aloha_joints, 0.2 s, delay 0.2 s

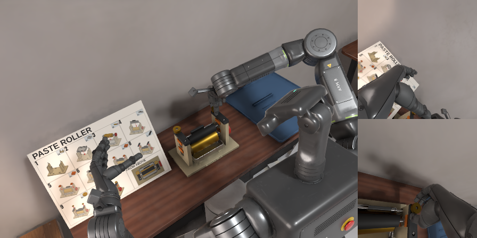R joints 134 16 -114 100 87 -80 102, 511 -48 165, 0 0 -100, 93 -38 0, 30, tips 15 24 124, 21 70 126, 3 70 126, -13 64 122, -27 65 110. L joints 37 37 53 129 86 -92 86, 354 366 361, 47 -88 6, -88 -47 -3, 96, tips 15 12 123, 21 -106 124, 4 -106 125, -13 -107 122, -28 -104 102. Torso joints 226. Base. Camera -253 456 1002, 66 -30 -69, -51 -85 -11
[0.654, 0.650, 0.933, 2.254, 1.508, -1.609, 1.510, 1.00, 0.015, 0.012, 0.123, 0.021, -0.106, 0.124, 0.004, -0.106, 0.125, -0.013, -0.107, 0.122, -0.028, -0.104, 0.102, 2.340, 0.283, -1.996, 1.749, 1.527, -1.388, 1.778, 0.32, 0.015, 0.024, 0.124, 0.021, 0.070, 0.126, 0.003, 0.070, 0.126, -0.013, 0.064, 0.122, -0.027, 0.065, 0.110, 0.226, 0.000, 0.000, 0.000]

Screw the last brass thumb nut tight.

[0.654, 0.650, 0.935, 2.252, 1.508, -1.610, 1.508, 1.00, 0.015, 0.012, 0.123, 0.021, -0.106, 0.124, 0.004, -0.106, 0.125, -0.013, -0.107, 0.122, -0.028, -0.104, 0.102, 2.222, 0.567, -1.882, 1.827, 1.551, -0.979, 0.827, 0.36, 0.015, 0.021, 0.124, 0.021, 0.072, 0.125, 0.004, 0.072, 0.126, -0.013, 0.071, 0.122, -0.027, 0.074, 0.110, 0.226, 0.000, 0.000, 0.000]
